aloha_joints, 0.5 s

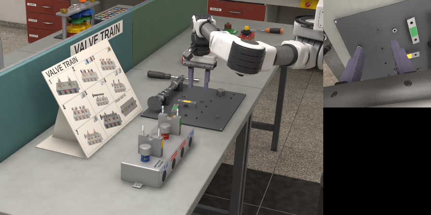R joints -70 98 84 129 -100 -89 31, 605 25 1001, 0 -1 -100, 100 -3 0, 45. Torso joints 686. Base. Camera 146 1753 1671, 30 -87 -39, -94 -34 3
[-1.217, 1.714, 1.464, 2.260, -1.753, -1.555, 0.548, 0.41, 0.686, 0.000, 0.000, 0.000]

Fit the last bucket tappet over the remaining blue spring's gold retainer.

[-0.860, 1.702, 1.567, 2.258, -1.683, -1.478, 0.206, 0.41, 0.686, 0.000, 0.000, 0.000]
